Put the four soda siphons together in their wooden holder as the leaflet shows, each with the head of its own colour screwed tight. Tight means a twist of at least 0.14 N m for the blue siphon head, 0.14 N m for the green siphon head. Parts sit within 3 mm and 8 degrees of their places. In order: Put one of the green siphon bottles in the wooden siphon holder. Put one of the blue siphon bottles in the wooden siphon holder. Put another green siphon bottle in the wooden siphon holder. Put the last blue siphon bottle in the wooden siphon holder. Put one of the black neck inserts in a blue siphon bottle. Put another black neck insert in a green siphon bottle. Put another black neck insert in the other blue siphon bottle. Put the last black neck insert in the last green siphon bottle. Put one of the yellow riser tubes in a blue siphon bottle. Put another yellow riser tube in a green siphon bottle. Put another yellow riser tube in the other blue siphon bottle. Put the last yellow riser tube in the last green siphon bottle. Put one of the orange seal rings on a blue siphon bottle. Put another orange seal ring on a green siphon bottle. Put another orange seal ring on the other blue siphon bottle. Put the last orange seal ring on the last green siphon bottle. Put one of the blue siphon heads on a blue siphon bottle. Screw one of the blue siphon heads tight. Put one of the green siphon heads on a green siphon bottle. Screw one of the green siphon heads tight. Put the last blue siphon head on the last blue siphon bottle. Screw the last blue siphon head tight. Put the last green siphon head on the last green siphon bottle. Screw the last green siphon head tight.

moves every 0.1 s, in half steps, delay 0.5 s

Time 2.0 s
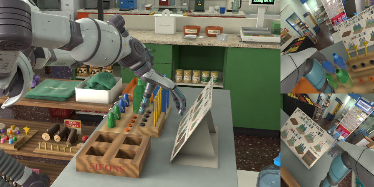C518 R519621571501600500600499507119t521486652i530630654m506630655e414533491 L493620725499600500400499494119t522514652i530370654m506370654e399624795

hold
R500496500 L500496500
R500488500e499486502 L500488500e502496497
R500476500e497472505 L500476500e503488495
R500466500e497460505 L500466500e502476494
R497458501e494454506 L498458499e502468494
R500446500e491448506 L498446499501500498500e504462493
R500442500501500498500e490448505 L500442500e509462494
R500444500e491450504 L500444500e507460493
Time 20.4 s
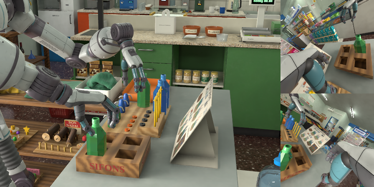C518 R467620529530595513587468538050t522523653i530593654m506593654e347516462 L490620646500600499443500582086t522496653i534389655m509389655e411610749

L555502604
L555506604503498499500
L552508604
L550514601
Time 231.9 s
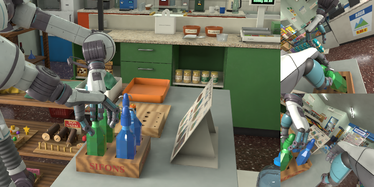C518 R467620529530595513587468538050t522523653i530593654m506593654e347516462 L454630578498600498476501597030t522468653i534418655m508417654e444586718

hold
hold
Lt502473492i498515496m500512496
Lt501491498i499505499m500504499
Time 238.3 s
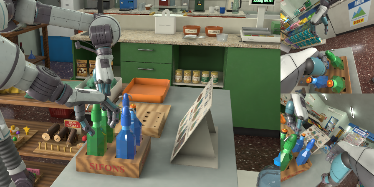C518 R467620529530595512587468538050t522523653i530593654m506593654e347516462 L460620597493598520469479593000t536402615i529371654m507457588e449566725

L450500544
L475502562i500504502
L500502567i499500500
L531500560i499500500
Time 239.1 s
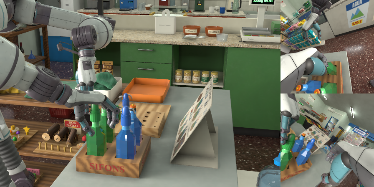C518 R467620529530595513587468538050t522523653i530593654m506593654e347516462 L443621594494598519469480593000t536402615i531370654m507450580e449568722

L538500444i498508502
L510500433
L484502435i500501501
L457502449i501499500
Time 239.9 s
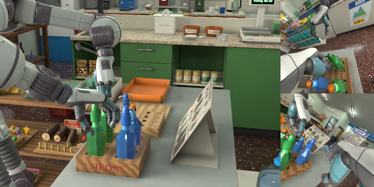C518 R467620529530595512587468538050t522523653i530593654m506593654e347516462 L460621593493598520469479593000t536401614i528375655m507450580e450566721

L475502562i501508503e481496559
L505502567i499508503
L531500560
L552502541i497508502
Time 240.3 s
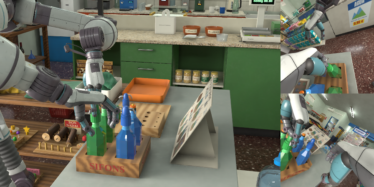C518 R467620529530595513587468538050t522523653i530593654m506593654e347516462 L449621587493598520469479593000t536401614i530371654m507450580e452568715

L565502518t500495493i497505501
L567500488i497502500
L558500461i498500500
L535500442t501494492i499498499
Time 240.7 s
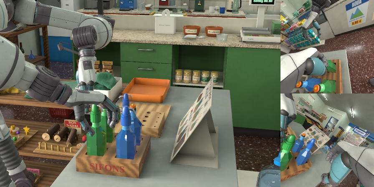C518 R467620529530595513587468538050t522523653i530593654m506593654e346516462 L444621598494598519469480593000t536402615i531371654m507450580e448567726

L512500437i501496498e523496439
L499500457i503496499
Li504494498
L498500499i504495498
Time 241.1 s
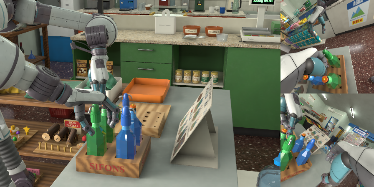C518 R467620530530595512587468538050t522523653i530593654m506593654e347516462 L455622602493598519469479593000t536404616i529373654m507450580e447566730

Li502499499
L500500500i500504501
Li498505502
L491502492
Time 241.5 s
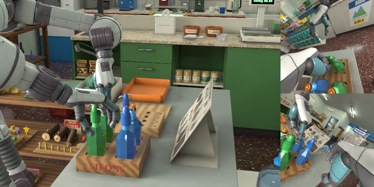C518 R467620529530595513587468538050t522523653i530593654m506593654e347516462 L460622591493598520469479593000t536403615i529369653m507450580e451565719

L469502478i499502501
L447504475
L434504488i500503501
L435502508i500505502
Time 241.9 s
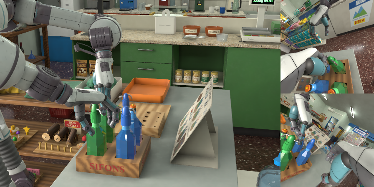C518 R467620530530595512587468538050t522523653i530593654m506593654e347516462 L460622591493598520469479593000t536402614i532367652m507450580e451566719

L449500524i501507502
L465502532i501508502
L481502530i501507503e492494528
L489502524i501508503
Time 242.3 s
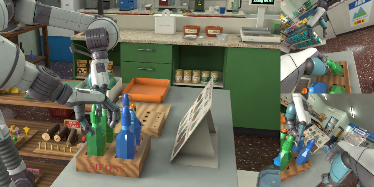C518 R467620529530595513587468538050t522523653i530593654m506593654e347516462 L454622588493598519469479593000t536402614i530368653m507450580e451567716

L495502518i501508503
L495504516i501508503
L498502515i500511504
Li498511504
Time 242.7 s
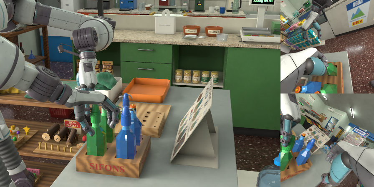C518 R467620529530595513587468538050t522523653i530593654m506593654e347516462 L444622591494598519469480593000t536401612i530370653m507450580e450569720

Li497511504
Li496511504
Li495512504
Li495512504
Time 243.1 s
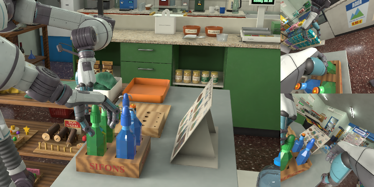C518 R467621529530595513587468538050t522523653i530593654m506593654e347516462 L442622594494598519469480593000t536401612i531366652m507450580e449568723

L503502502i496513504
L506502490i497514504
L508492484i498515505
L506472487i500517505
L504452493i501514504
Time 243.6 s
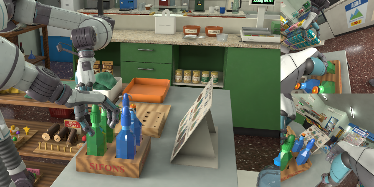C518 R467620529530595513587468538050t522523653i530593654m506593654e347516462 L442622595494598519470480593000t536401612i530365652m507450580e449568724

L502444497i503511503
L501450498i503506502
L498464499i501499500
L500478500i500497499
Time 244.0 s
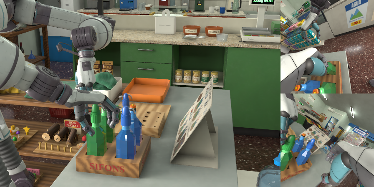C518 R467620529530595513587468538050t522523653i530593654m506593654e347516462 L442621593493598519470479593000t536403614i528372654m507450580e450568721

Lt500494493
Li499500500
L500500500i500501500
hold
